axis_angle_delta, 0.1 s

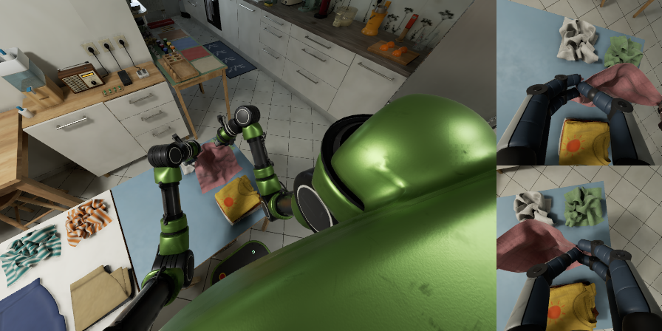R 570 -241 1038, 43 -3 -90, -5 -100 1, 0, tips 0 -5 143, 12 7 145, -12 3 144. L 577 -81 1040, 44 -3 -90, 11 -99 9, 0, tips 0 6 143, 12 -6 145, -12 -6 145. Base. Camera 90 -41 1649, 43 -30 -85, -58 -82 0

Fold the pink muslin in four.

right position: -0.3 3.0 1.9; rotation: 0.03 -0.99 -0.14 2.1; thumb: 0.0 0.7 -0.3; index: 0.0 -0.8 -0.3; middle: 0.0 -0.4 -0.2
left position: -0.2 3.6 2.0; rotation: 0.05 -0.98 0.20 2.5; gripper: 0.0; thumb: 0.0 -0.6 -0.3; index: 0.0 0.7 -0.3; middle: 0.0 0.5 -0.2
base: 0.0 0.0 0.0
